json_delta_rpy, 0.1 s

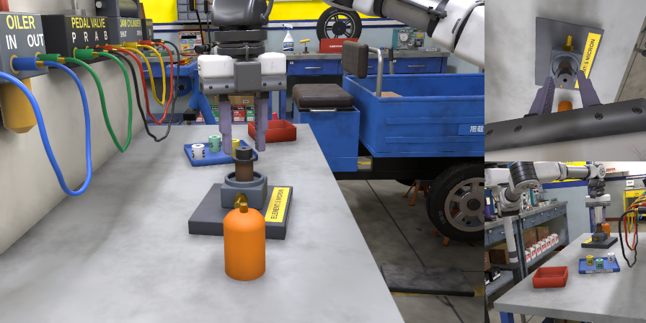R 668 74 108, -1 1 -100, -97 -25 1, 36. Camera 643 675 266, 4 -96 -29, -100 -4 -2

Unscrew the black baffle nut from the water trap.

{"arm": {"position": {"x": 0.0, "y": 0.1, "z": -0.4}}}
